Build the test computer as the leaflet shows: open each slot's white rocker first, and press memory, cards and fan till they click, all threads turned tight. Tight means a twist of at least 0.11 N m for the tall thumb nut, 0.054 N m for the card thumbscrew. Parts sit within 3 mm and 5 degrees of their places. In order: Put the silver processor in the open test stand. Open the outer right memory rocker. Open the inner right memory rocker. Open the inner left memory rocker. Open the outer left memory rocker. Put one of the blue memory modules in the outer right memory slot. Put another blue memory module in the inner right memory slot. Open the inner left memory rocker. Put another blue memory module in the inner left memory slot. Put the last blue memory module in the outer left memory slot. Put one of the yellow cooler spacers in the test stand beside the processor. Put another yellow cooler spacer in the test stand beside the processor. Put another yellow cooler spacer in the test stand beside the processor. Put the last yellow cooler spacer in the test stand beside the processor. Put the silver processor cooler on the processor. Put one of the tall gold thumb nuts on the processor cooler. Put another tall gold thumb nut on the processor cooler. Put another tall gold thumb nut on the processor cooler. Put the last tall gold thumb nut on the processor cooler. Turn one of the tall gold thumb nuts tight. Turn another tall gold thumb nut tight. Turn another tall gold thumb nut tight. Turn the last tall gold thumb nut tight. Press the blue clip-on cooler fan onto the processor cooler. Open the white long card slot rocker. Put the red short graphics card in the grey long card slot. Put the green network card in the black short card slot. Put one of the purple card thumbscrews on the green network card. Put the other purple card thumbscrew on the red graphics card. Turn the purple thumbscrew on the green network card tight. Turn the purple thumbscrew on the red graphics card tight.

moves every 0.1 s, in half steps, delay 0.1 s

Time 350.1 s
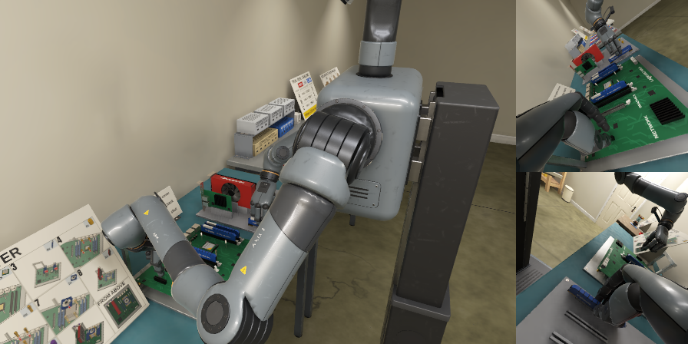C525 R505665505501600500455500411001t517539623i524556625m506556625r487540564e586571549 L437655434501600499478499402000t517464624i524444625m506456575r487460567e490604348

R500488500m500486493
R501484502r500500497
R501482502
R500486500i499487494r500501497
hold
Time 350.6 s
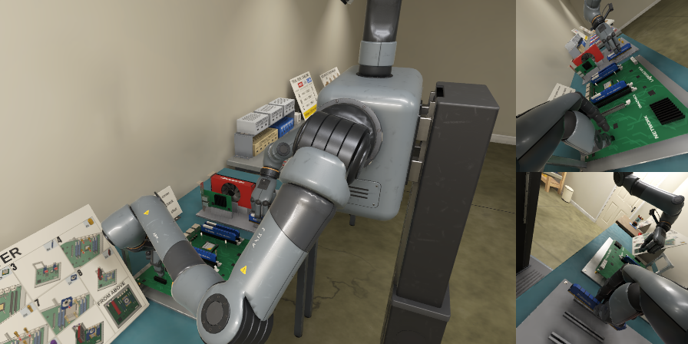C525 R505661505501600500455500411000t517539623i524556625m506555625r487540560e587569549 L437655434501600499478499402000t517464624i524444625m506456575r487460567e490604348

R500498500
Rt503525489i499486494r500501498
hold
hold
R496482495
R492466493
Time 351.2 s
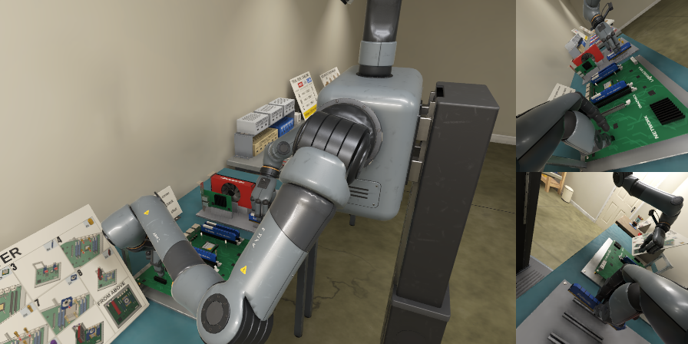C525 R505661505501600500455500411000t517539623i524556625m506556625r487542556e587569549 L437655434501600499478499402000t517464624i524444625m506456575r487460567e490604348

R488462488
R480466483
R473470477
R468474471500498500500
R461478466
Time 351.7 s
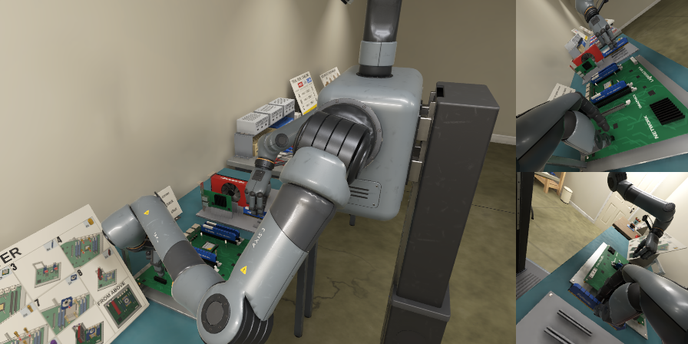C525 R499651501501600500455500411000t517539623i524556625m506556625r487542556e585567550 L437655434501600499478499402000t517464624i524444625m506456575r487460567e490604348

R455480458
R447484450501500502500
R439488443
R429490437501498502500
R424490430
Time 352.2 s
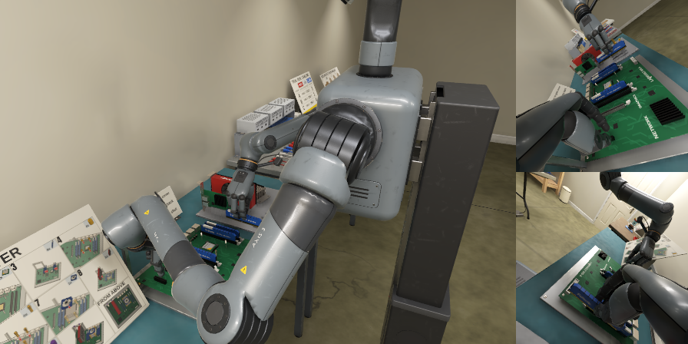C525 R485647487500600501456501410000t517539623i524556625m506556625r487542556e573577548 L437655434501600499478499402000t517464624i524444625m506456575r487460567e490604348

R423492429
R423494429
R427496433501498502500
R433498439
R443502448
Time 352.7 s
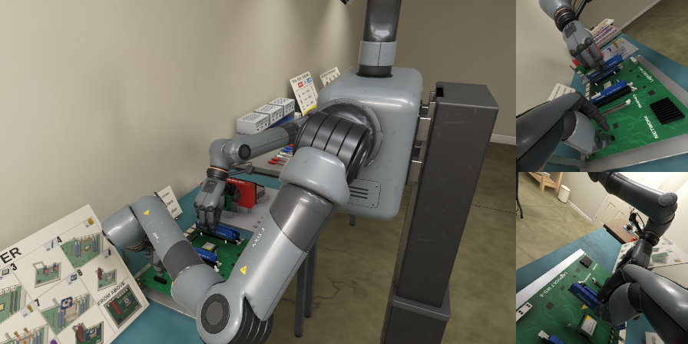C525 R464646469500600502458502409000t517539623i524556625m506556625r487542556e550589539 L437655434501600499478499402000t517464624i524444625m506456575r487460567e490604348

R455508458
R465514468
R473518476499500503500
R482524482
R489530487t504524490r500501500
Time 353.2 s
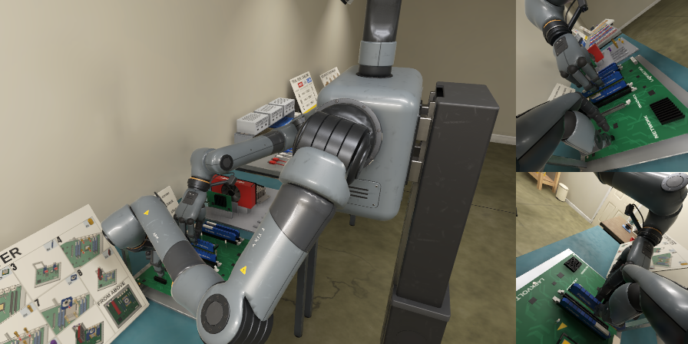C525 R453649459499600502458501409000t517539623i524556625m506556625r487542556e537592530 L437655434501600499478499402000t517464624i524444625m506456575r487460567e490604348

R496532495501500502500
R500528500
R500516500
R500506500
R500500500
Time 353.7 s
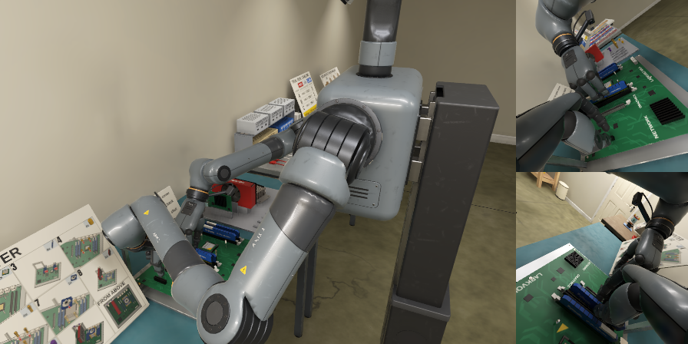C525 R452656458498600502458501409000t517539623i524556625m506555625r486543556e536595526 L437655434501600499478499402000t517464624i524444625m506456575r487460567e490604348

hold
hold
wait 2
R500506500497496499500
R500512500495494498500e493496499
R500514500e495498498
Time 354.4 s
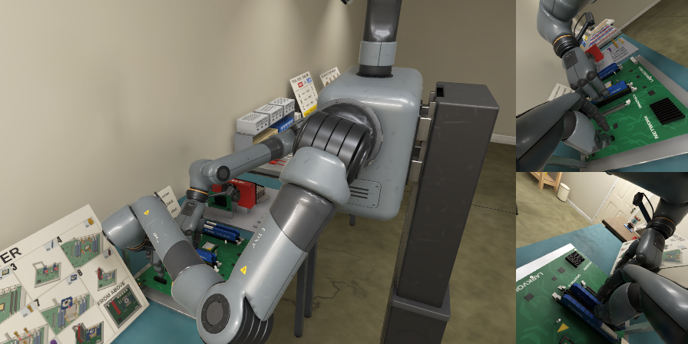C525 R452657458499600501460500408000t517539623i524556625m506555625r486543556e536595526 L437655434501600499478499402000t517464624i524444625m506456575r487460567e490604348

R500514500e498502496
R502510499499500498500
hold
hold
R502496504
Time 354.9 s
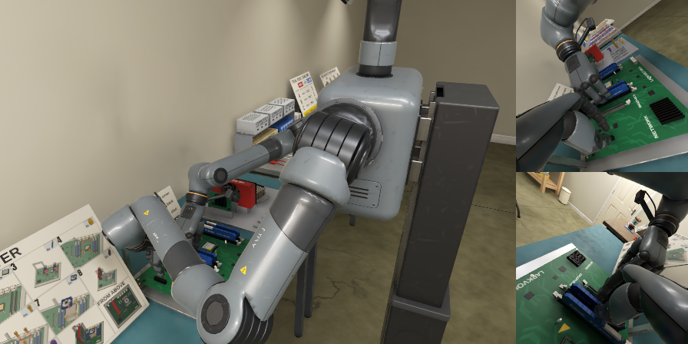C525 R452659457500600499461499408000t517539623i524556625m506555625r486543556e535594526 L437655434501600499478499402000t517464624i524444625m506456575r487460567e490604348

R502490504497500499500
R501490502
hold
hold
hold
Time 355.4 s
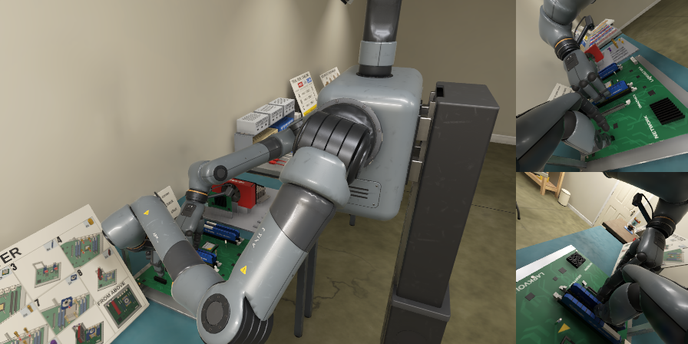C525 R452657458500600498461499408000t517539623i524556625m506555625r486543556e535594526 L437655434501600499478499402000t517464624i524444625m506456575r487460567e490604348

hold
R500500500501500502500
R500502500
R501506502
R501510502
hold
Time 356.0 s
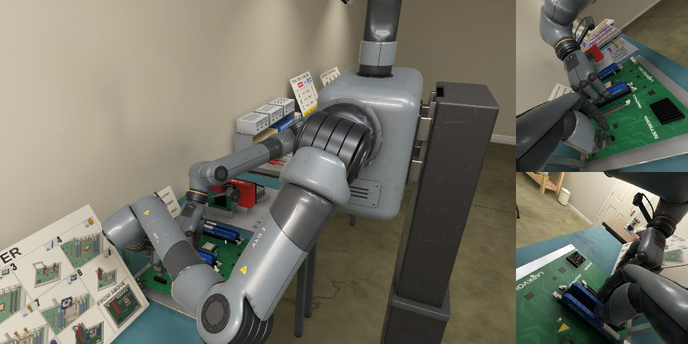C525 R452658458499600498461498408000t517539623i524557625m506555625r486543556e535594526 L437655434501600499478499402000t517464624i524444625m506456575r487460567e490604348

R501506502
hold
hold
R502510504
R502518504
R503524505t503522490i499484493m500486492
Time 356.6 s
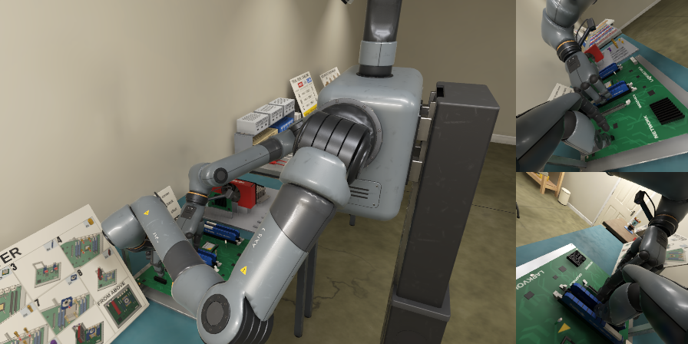C525 R452659457499600498461498408000t517540623i524557625m506556625r486543556e535595526 L437655434501600499478499402000t517464624i524444625m506456575r487460567e490604348

R505528506500500500500
R505528506
Rt503524490i499486495
R504524509
R505524511
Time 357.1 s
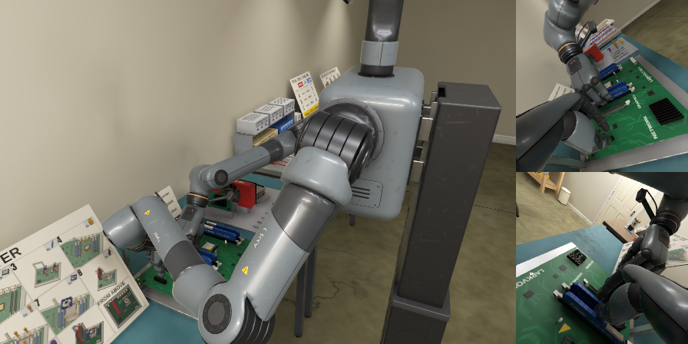C525 R452660457498600499461498408000t517541623i524557625m506556625r486543556e535595525 L438655434501600499478499402000t517464624i524444625m506456575r487460567e490604348

hold
R504522509
R504506507
R503492505
R503490505
hold
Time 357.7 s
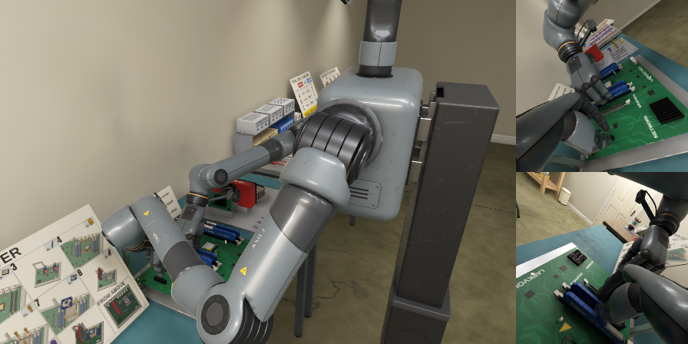C525 R452660457499600499461498408000t517541623i524558626m506557626r486543556e535595526 L437655434501600499478499402000t517464624i524444625m506456575r487460567e490604348

hold
hold
hold
R502508504
R502516504
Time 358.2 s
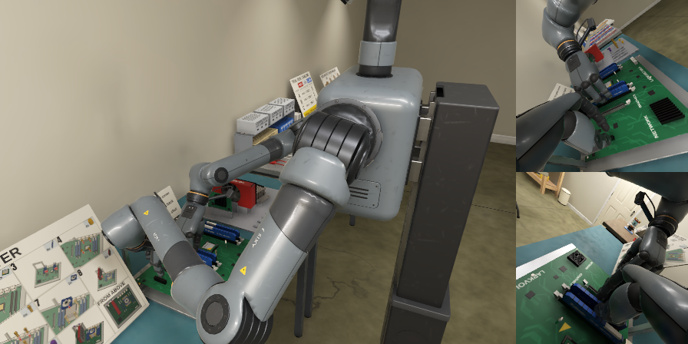C525 R452659458499600498461498408000t517541623i524558625m506557625r486543556e536595526 L437655434501600499478499402000t517464624i524444625m506456575r487460567e490604348

R502524504
R503526505
R503524505
R504526507
hold
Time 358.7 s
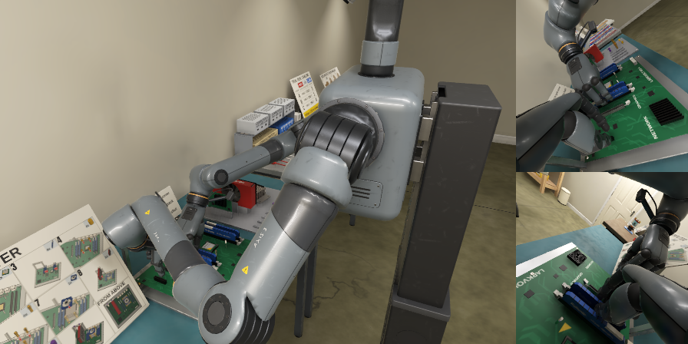C525 R452660457498600498461498408000t517541623i524558625m506557625r486543556e535595525 L438655434500600499478499402000t517464624i524444625m506456575r487460567e490604348

R504524509
hold
hold
R503524505
R502524504
hold
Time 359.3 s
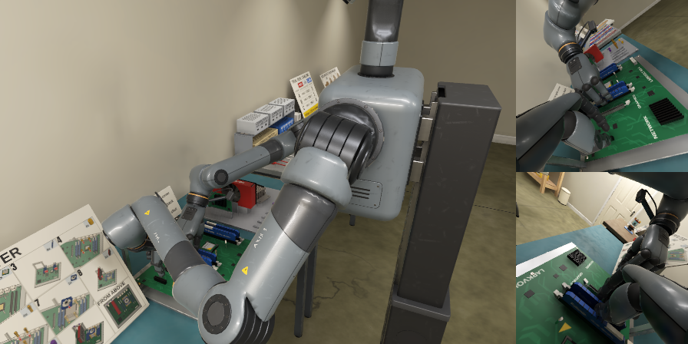C525 R452660457498600498461498408000t517541623i524558625m506557625r486543556e535595525 L438655434501600499478499402000t517464624i524444625m506456575r487460567e490604348

R502522504
R503508505
R504492507
R503490505
hold
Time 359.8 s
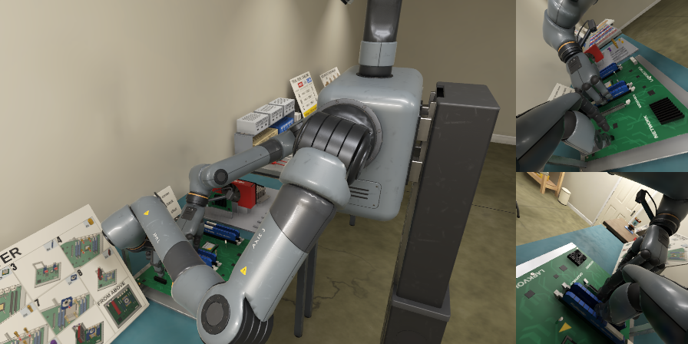C525 R452660457499600499461498408000t517541623i524558626m506557626r486543556e535595526 L437655434501600499478499402000t517464624i524444625m506456575r487460567e490604348

hold
hold
hold
R502510504
R502520504
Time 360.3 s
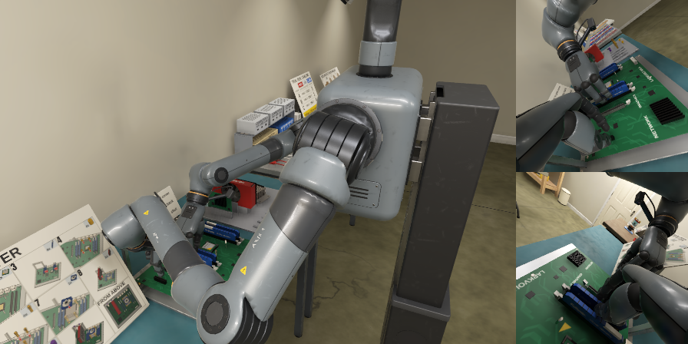C525 R452659458499600498461498408000t517541623i524558626m506557625r486543556e536595526 L437655434501600499478499402000t517464624i524444625m506456575r487460567e490604348

R502526504
R503530505
R503532505
R504530507
R504530509
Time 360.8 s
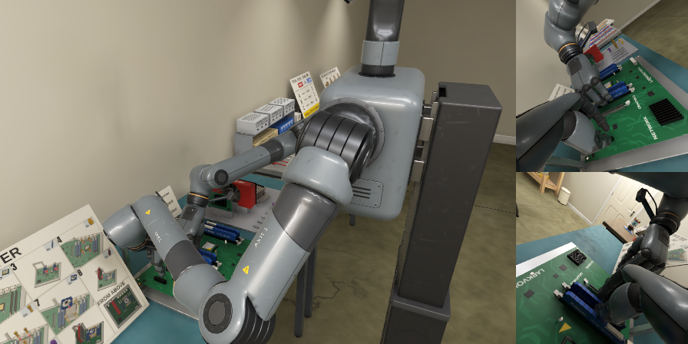C525 R452660457498600498461498408000t517541623i524558625m506557625r486543556e535595525 L438655434500600499478499402000t517464624i524444625m506456575r487460567e490604348

R505530511
hold
hold
R504530509
R503530505
R502530504
